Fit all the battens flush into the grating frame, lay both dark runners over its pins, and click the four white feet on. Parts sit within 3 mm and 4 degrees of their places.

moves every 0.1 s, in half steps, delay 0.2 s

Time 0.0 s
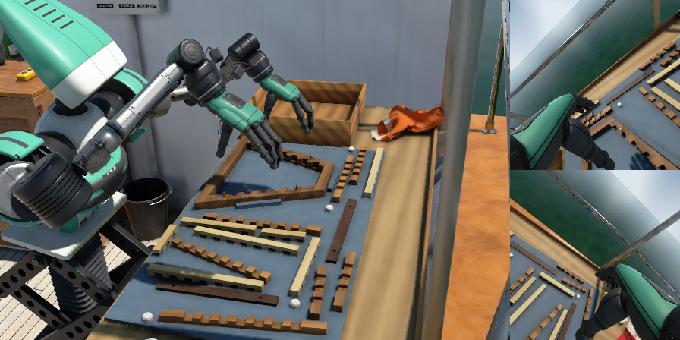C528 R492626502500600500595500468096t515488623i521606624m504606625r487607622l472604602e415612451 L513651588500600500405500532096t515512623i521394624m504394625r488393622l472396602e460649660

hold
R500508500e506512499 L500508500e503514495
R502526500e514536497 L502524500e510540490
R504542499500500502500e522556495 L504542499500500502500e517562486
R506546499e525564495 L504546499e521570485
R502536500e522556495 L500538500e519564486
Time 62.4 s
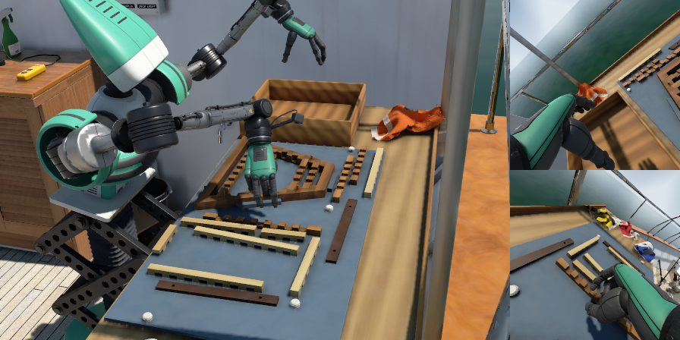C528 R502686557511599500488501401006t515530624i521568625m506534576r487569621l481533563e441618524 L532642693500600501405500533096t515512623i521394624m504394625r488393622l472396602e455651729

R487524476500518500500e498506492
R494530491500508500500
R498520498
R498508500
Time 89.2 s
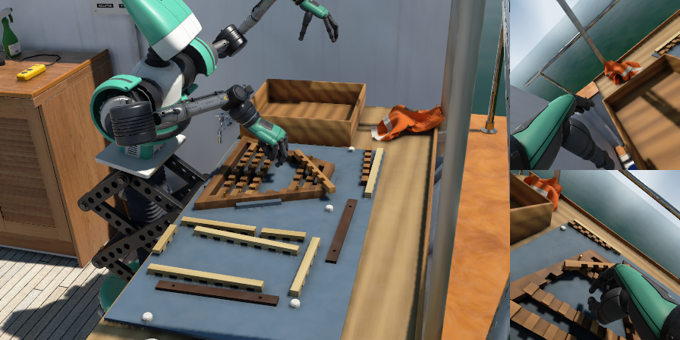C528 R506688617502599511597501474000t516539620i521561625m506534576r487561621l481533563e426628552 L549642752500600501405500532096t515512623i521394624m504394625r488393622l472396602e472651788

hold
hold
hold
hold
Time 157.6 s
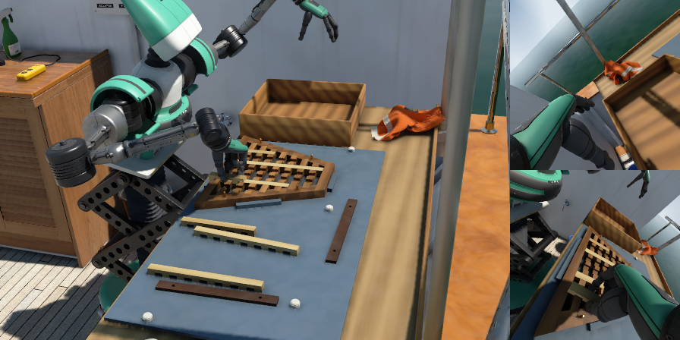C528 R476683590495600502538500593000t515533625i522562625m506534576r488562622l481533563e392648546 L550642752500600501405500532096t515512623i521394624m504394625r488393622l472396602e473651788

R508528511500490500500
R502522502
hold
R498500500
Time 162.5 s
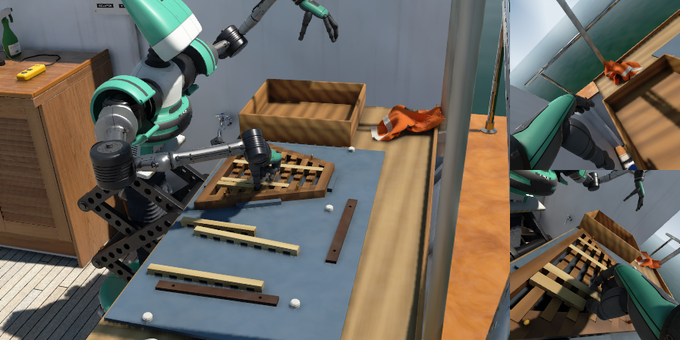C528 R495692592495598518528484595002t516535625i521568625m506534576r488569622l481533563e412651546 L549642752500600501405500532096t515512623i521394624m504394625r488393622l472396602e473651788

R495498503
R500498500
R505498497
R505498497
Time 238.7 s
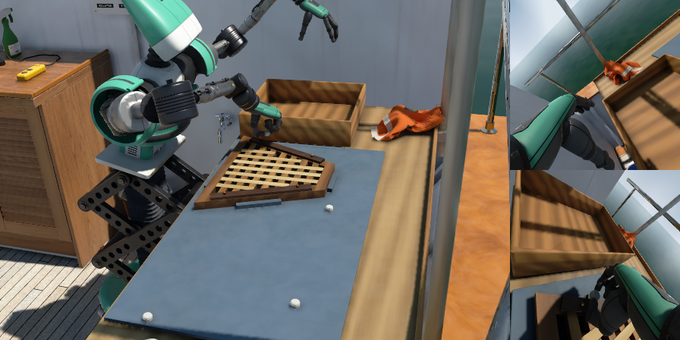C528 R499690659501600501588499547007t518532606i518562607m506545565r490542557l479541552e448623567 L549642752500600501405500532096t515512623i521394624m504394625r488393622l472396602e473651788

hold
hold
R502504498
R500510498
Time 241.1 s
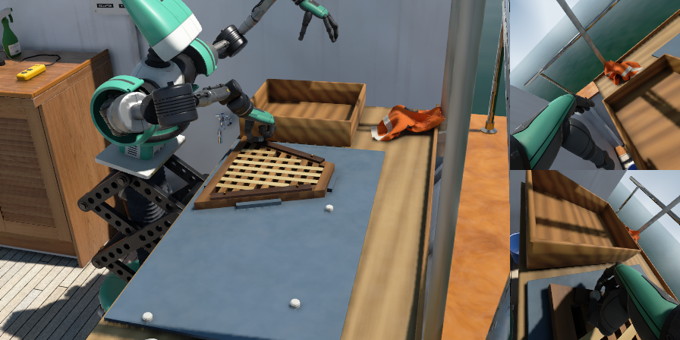C528 R497695659500600501588499547008t518531607i518562608m506545565r490542557l479541552e449624567 L549642752500600501405500532096t515512623i521394624m504394625r488393622l472396602e473651788

Rt500497501i500503500
Rt499495500i499504500m500499503r500499502l500499502
Rt499497500m500499506r500499504l500499504
Ri500502500m500500506l500499503
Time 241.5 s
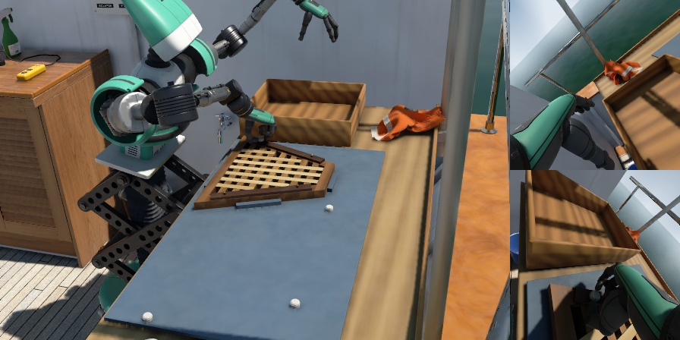C528 R497695659500600501588499547013t517527607i518566607m506544566r490542558l479541552e449624567 L550642752500600501405500532096t515512623i521394624m504394625r488393622l472396602e473651788

Ri500501500m500500505l501498503
Rm500500504r500500502l501498503
hold
R500494500r500500502
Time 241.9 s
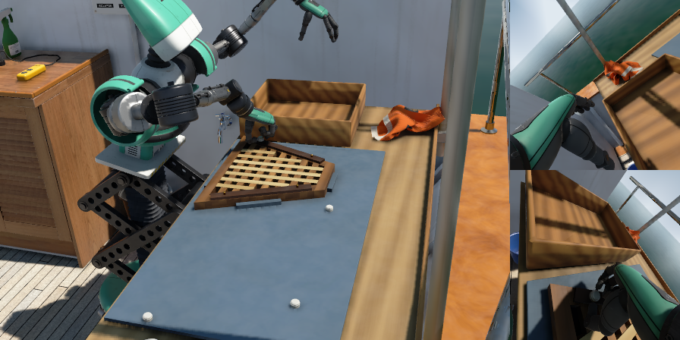C528 R497695659500600501588499547016t517525607i517568607m506544573r490541562l479538557e449624567 L550642752500600501405500532096t515512623i521394624m504394625r488393622l472396602e473651788

R500486500r500500502l500501501
R502480502
R505480503r500500502l500501501
R512484508
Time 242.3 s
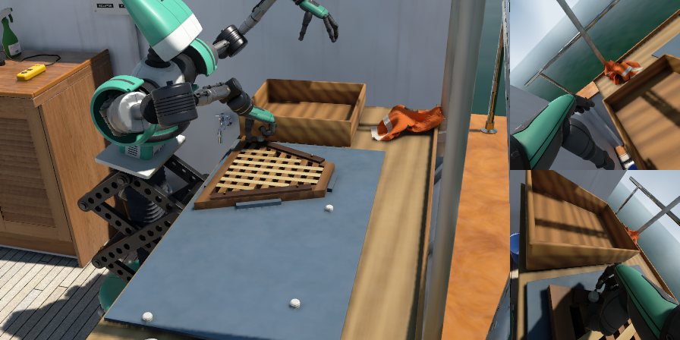C528 R497692659500600501588499547016t517525607i517568607m506544574r490541564l479539559e448623567 L549642752500600501405500532096t515512623i521394624m504394625r488393622l472396602e473651788

R519492512
R519502514
R517508511
R509510506
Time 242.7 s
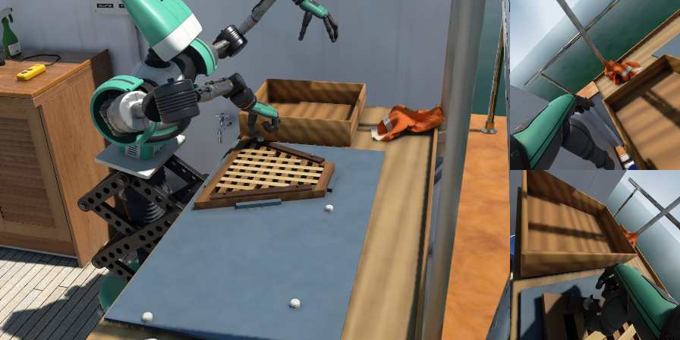C528 R500691661500600501588500547016t517525607i517568607m506544574r491541565l479539559e451623569 L550642752500600501405500532096t515512623i521394624m504394625r488393622l472396602e473651788

R502512502
R500514498
R500520498
R500524500t501499501
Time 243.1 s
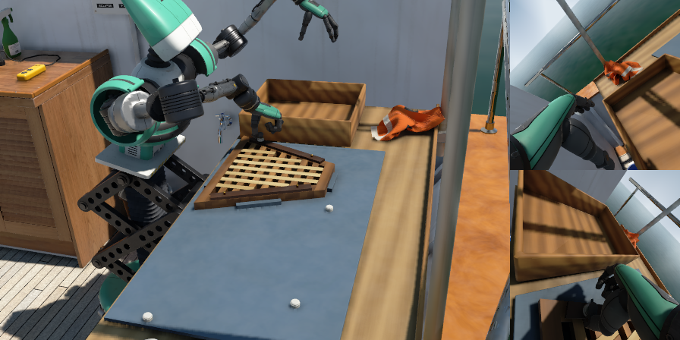C528 R501692662500600501588499547015t516526605i517568607m506544574r491541565l479539559e452624570 L549642752500600501405500532096t515512623i521394624m504394625r488393622l472396602e473651788

R502528500t502498502e507506505
R502528498t502498503
hold
R504520499t502497505
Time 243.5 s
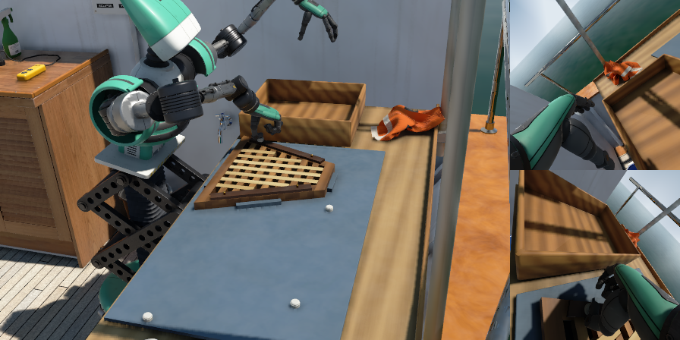C528 R501693662500600501588499547014t516527602i517568607m506544574r491541565l479539559e452623571 L549642752500600501405500532096t515512623i521394624m504394625r488393622l472396602e472651788

R504510499500500500500
R502498500t503496506
R498488498
R489486494t502497505
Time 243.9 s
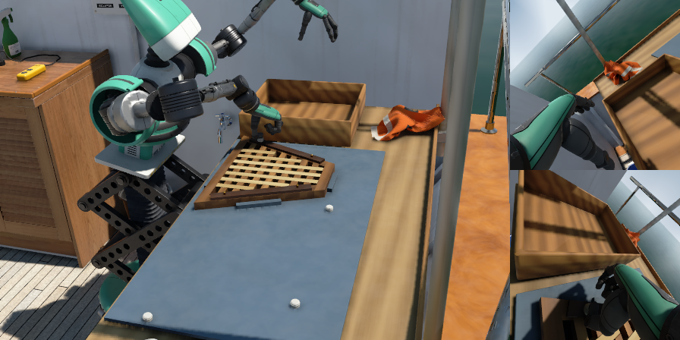C528 R501692662500600501588500547015t517526605i517568607m506544574r491541565l479539559e452623571 L549642752500600501405500532096t515512623i521394624m504394625r488393622l472396602e472651788

R477492487
R472500485t499501499
R481510490t499502497
R493516495t499502497
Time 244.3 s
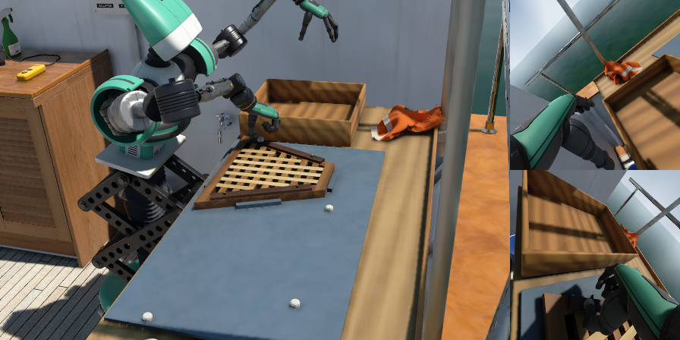C528 R498691660500600501588499547018t519523609i517568607m506544574r491541565l479539559e449623568 L549642752500600501405500532096t515512623i521394624m504394625r488393622l472396602e472651788

R498520500
R498516500
Rt499500500
R500500500
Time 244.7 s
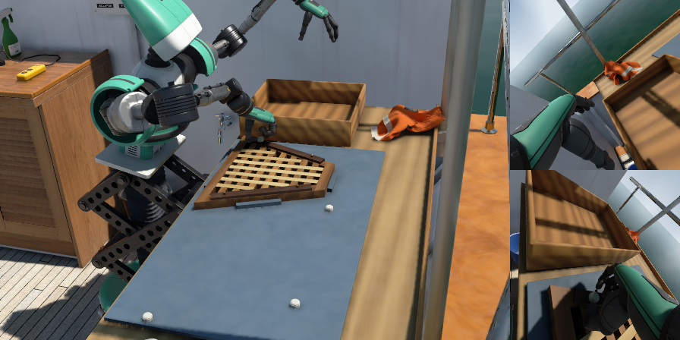C528 R497695659500600501588500547016t518525606i517568607m506544574r491541565l479539559e449625567 L550642752500600501405500532096t515512623i521394624m504394625r488393622l472396602e472651788

Re498490502
hold
hold
hold
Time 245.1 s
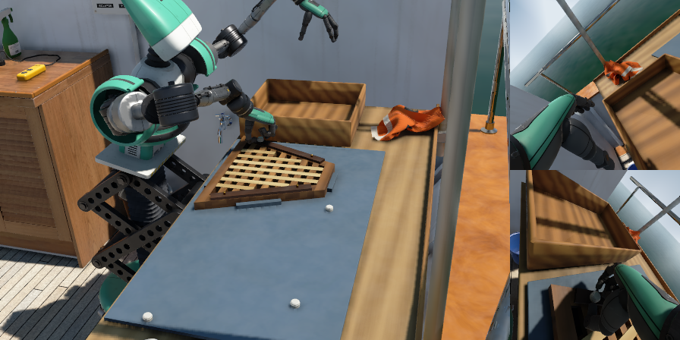C528 R497695659500600501588499547016t517525607i517568607m506544574r491541565l479539559e449624568 L549642752500600501405500532096t515512623i521394624m504394625r488393622l472396602e473651788

Rt500505500i500495500
hold
Rt501504500i501495500
Rt501502500i501495500
Rt500497499i500495500
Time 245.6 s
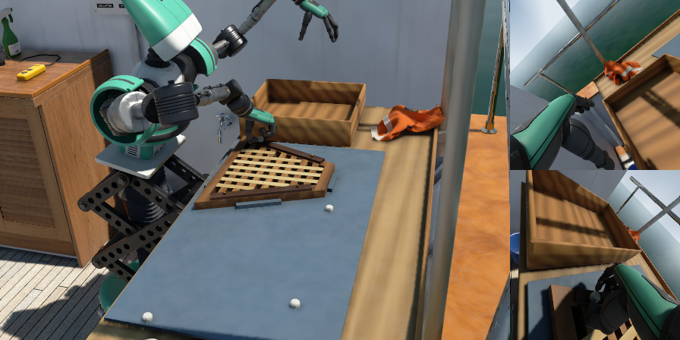C528 R497695659500600501588499547010t517529607i518564608m506544574r491541565l479539559e449624568 L549642752500600501405500532096t515512623i521394624m504394625r488393622l472396602e473651788

Ri500495500
Rt500501499i500499499
Rt501505499i501498498m500500497r499500497l500500498
hold
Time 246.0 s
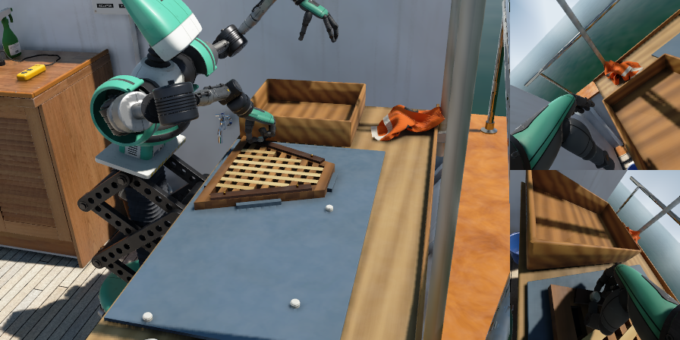C528 R497695659500600501588499547010t517527606i518560608m506544574r491541565l479539559e449624568 L550642752500600501405500532096t515512623i521394624m504394625r488393622l472396602e473651788

Rt500504499i500497498m500500497r500500497l501500497
Rm500500497r500500497
Rt500502499i501496499m500500497l501501498
Rm500500497r500500497l500500498
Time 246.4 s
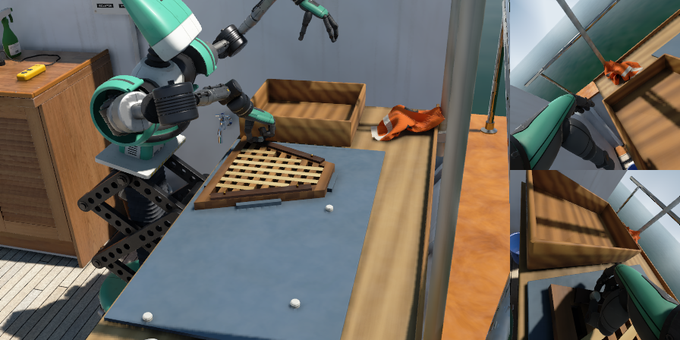C528 R496695659500600501588499547007t518531606i518561607m507544571r490541562l479539557e449624568 L549642752500600501405500532096t515512623i521394624m504394625r488393622l472396602e473651788

Rm500500497l500500498
hold
Rm500500497r500501498l500501498
R500496500
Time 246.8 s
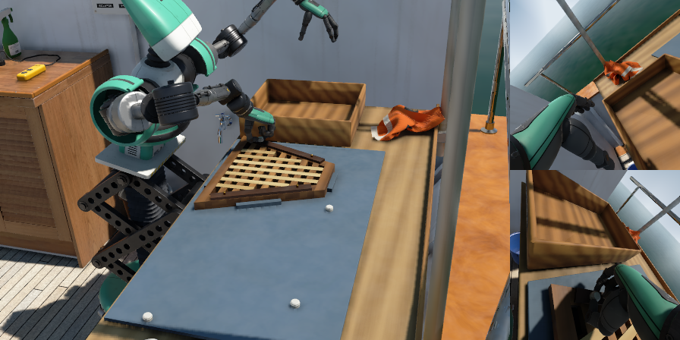C528 R496695659500600501588499547007t518531606i519561608m507544567r490540559l479540554e449624568 L549642752500600501405500532096t515512623i521394624m504394625r488393622l472396602e473651788

R500494500
R500492502
hold
hold
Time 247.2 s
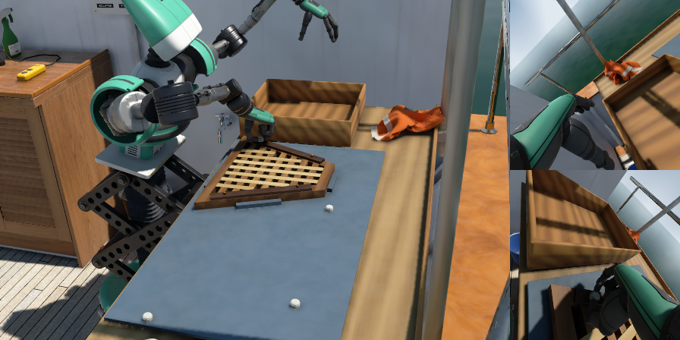C528 R496694659500600501588500547007t518531607i519561608m507544564r490541558l478541552e449623568 L550642752500600501405500532096t515512623i521394624m504394625r488393622l472396602e473651788

R500496500
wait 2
Rt500501499i500498499
Rt499500500i500500499
Rt500499500i500501500
Rt500498500i500502500
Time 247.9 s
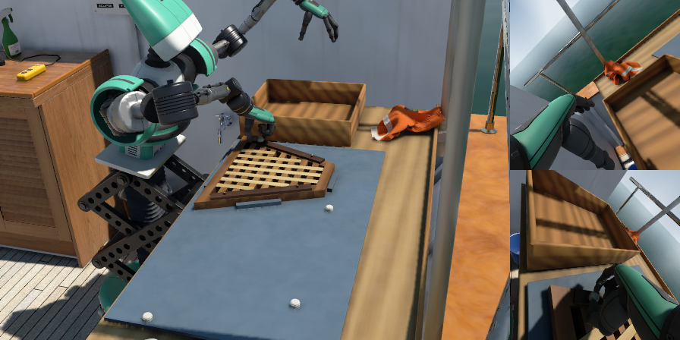C528 R496694659500600501588499547007t518530607i519560608m507544564r490541558l478541552e449623568 L550642752500600501405500532096t515512623i521394624m504394625r488393622l472396602e473651788

Rt500497500i500503501
Rt500494500i499507500m500500503r500500502l500500502
Ri499507500m500500506r500499504l500500503
Ri499505499m500500506l500499503
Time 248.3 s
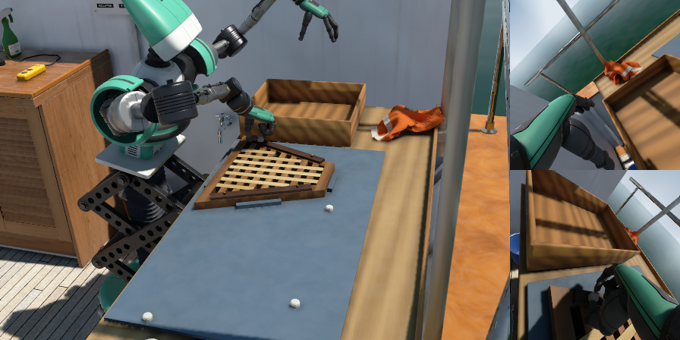C528 R497693659500600501588499547012t518527607i518564608m507544565r490541558l478541553e449623568 L550642752500600501405500532096t515512623i521394624m504394625r488393622l472396602e473651788

Rt499500500m500500506l500500502
R500500500i499501500r500500502l500500502
Rm500500503r500500502
Rr500500502l500500502
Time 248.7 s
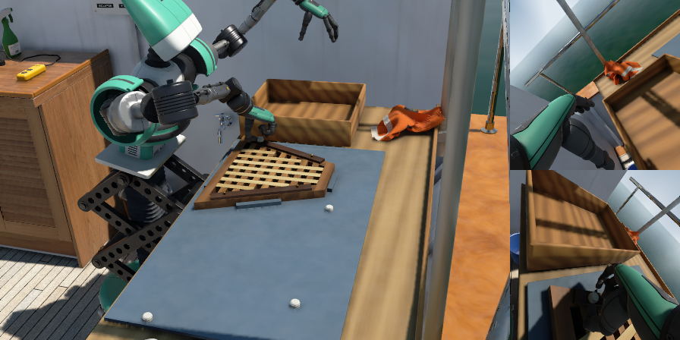C528 R497693659500600501588499547017t517524607i517569608m507544573r490540562l478540556e449623568 L550642752500600501405500532096t515512623i521394624m504394625r488393622l472396602e473651788

R500492500r500500502
R500480498r500500502
R508478482500506500500r500500502l501499502
R521488455500516500500
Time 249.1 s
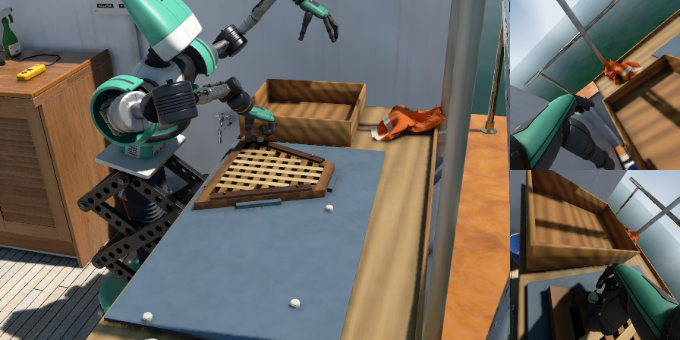C528 R497692659500600501588499547017t517524607i517570608m507544574r490540565l478540558e448623567 L550642752500600501405500532096t515512623i521394624m504394625r488393622l472396602e473651788

R532496428500526500500
R538500410500534500500
R543500403500538500500e461508469
R544500401500538500500e464508475
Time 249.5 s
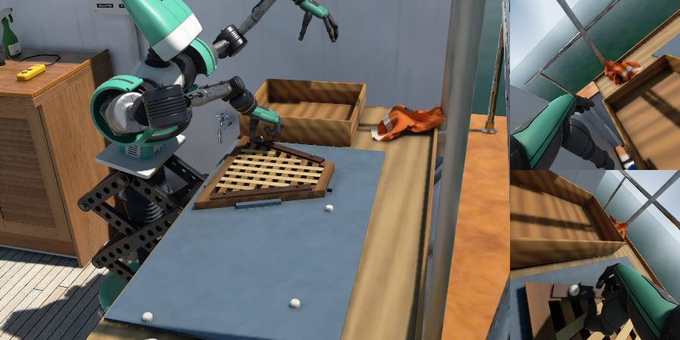C528 R503690645500600501595499531017t517524607i517570608m507544574r490540566l479539560e441624561 L550642752500600501405500532096t515512623i521394624m504394625r488393622l472396602e473651788

R545498403500536500500e469508480
R545500403500536500500e474508483
R544500401498538500500
R544500401498538500500
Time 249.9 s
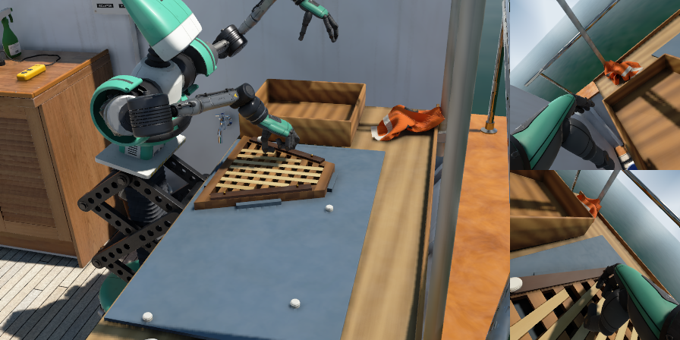C528 R513690624500600502600500504017t517524607i517570608m507544574r490540566l479539560e434626556 L549642752500600501405500532096t515512623i521394624m504394625r488393622l472396602e472651788

R544500401498536500500
R547500402500536498500e495504497
R545500403500538498500
R545498403498538498500
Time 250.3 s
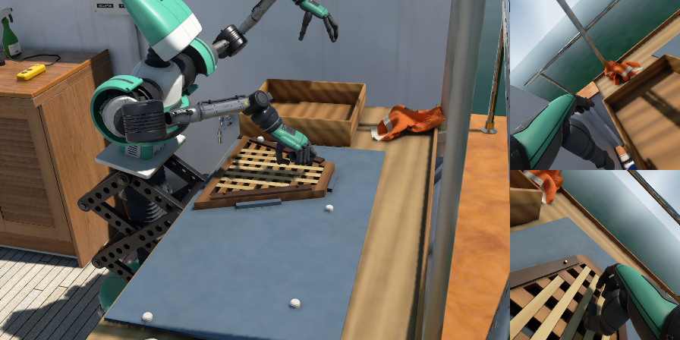C528 R523690602500600502597500476017t517524607i517570608m507544574r490540566l479539560e432628554 L549642752500600501405500532096t515512623i521394624m504394625r488393622l472396602e473651788

R545498403498536500500
R544500401498536500500e518500508
R544504407498536498500
R540510416500532498500
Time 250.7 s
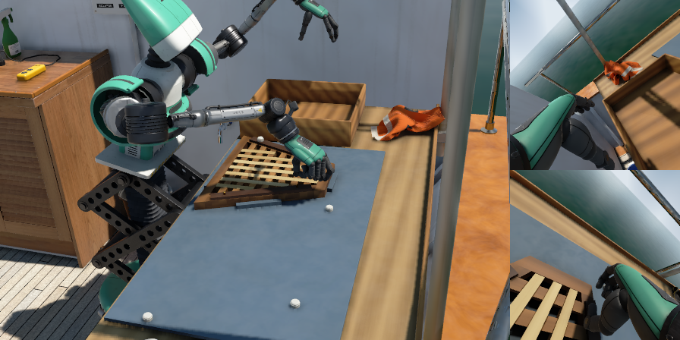C528 R533690581500600501587500450017t517524607i517570608m507544574r490540566l479539560e434629555 L550642752500600501405500532096t515512623i521394624m504394625r488393622l472396602e473651788

R528524439500524500500
R514534468
R502530491498504498500
R500514500
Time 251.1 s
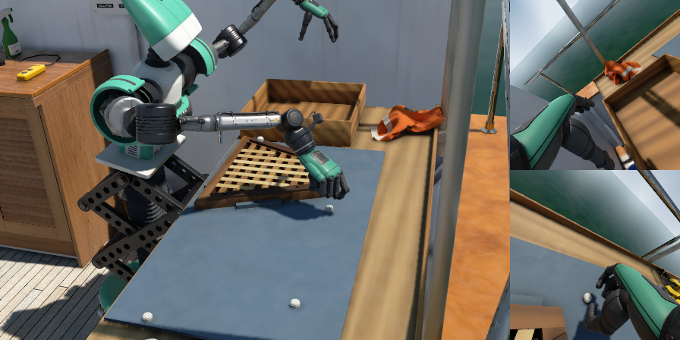C528 R540695568501600501577500436017t517524607i517570608m507544574r490540566l479539560e439632557 L550642752500600501405500532096t515512623i521394624m504394625r488393622l472396602e472651788

hold
hold
hold
R501508496500500502500
R505518493
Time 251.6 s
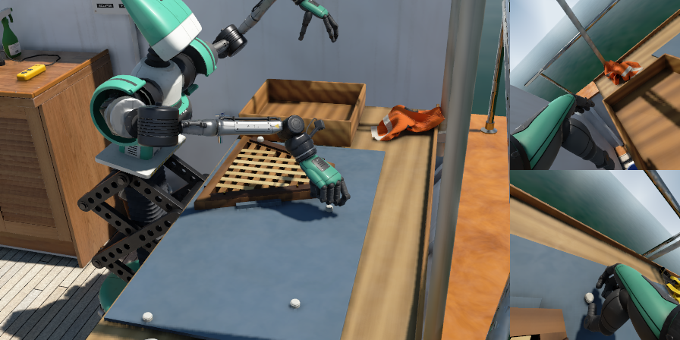C528 R540697567501600501576499435017t517524607i517570608m507544574r490540566l479539560e439633557 L549642752500600501405500532096t515512623i521394624m504394625r488393622l472396602e472651788

R503520495500498502500
R502518498
R500516498e502500502
R498514500
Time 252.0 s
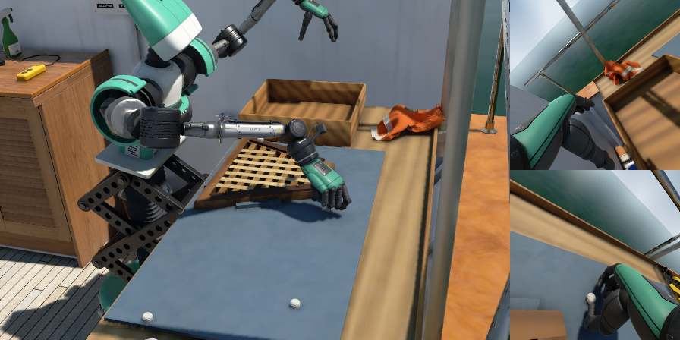C528 R540700567500600501577501436017t517524607i517570608m507544574r490540566l479539560e440634557 L550642752500600501405500532096t515512623i521394624m504394625r488393622l472396602e472651788

R498508500
hold
hold
Rt501505499i501495500
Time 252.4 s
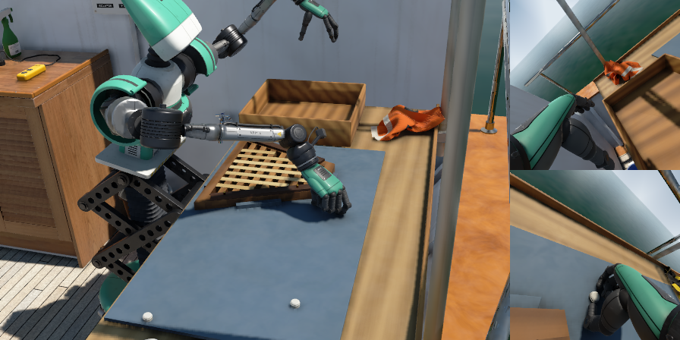C528 R540703566500600501577500436017t517524607i517570608m507544574r490540566l479539560e440634557 L549642752500600501405500532096t515512623i521394624m504394625r488393622l472396602e472651788

hold
Ri501495500
R500500500t500502500i500496500
Ri500496500
Rt500502500i500496500
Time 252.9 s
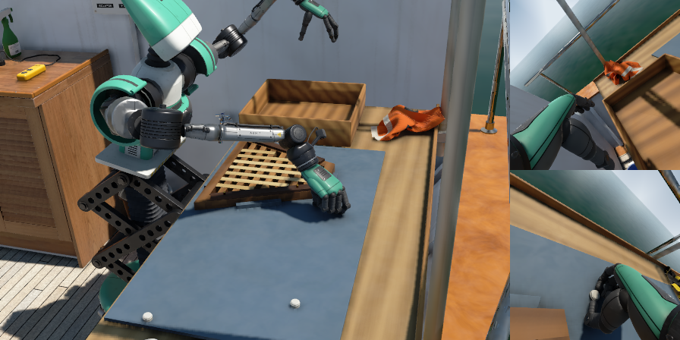C528 R540703566500600501577500436010t518529606i518564607m507544574r490540566l479539560e440634557 L550642752500600501405500532096t515512623i521394624m504394625r488393622l472396602e472651788

Ri500500501
Rt500501499i500499499m500500499l500500499
Rt500502499i500497499m500500497r500500497l500500497
hold
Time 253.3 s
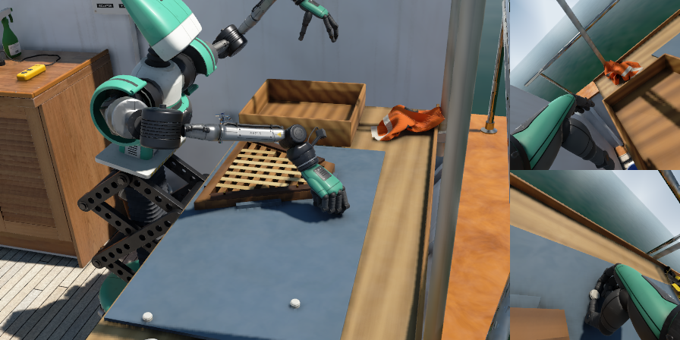C528 R540703566500600501577500436008t517530606i518562608m507544574r490540566l479539560e440634557 L549642752500600501405500532096t515512623i521394624m504394625r488393622l472396602e472651788

Rt501503499i501496499m500500497r500500497l501500497
Ri501496499m500500497r500500497l501501498
Rm500500497l501501498
Rt500502499i500497499m500500497r500500497l500500498
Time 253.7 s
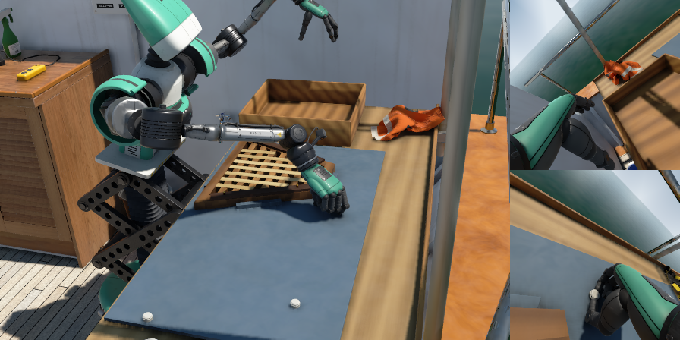C528 R540703566500600501577500436006t518531606i518561607m507544570r490540562l479540556e440634557 L549642752500600501405500532096t515512623i521394624m504394625r488393622l472396602e472651788

Rt499501499r499501498l500501498
R500496500l500500499
R500490500r500501500l500500501
R500482500t500501500m500500501r500501501
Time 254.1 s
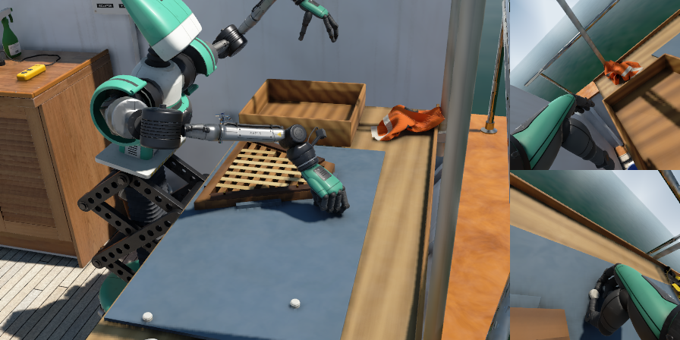C528 R540703566500600501577501436006t518531606i518561608m507544567r490541559l479541554e440634557 L550642752500600501405500532096t515512623i521394624m504394625r488393622l472396602e472651788

R500480500
R500474500
R500464500
R498458509
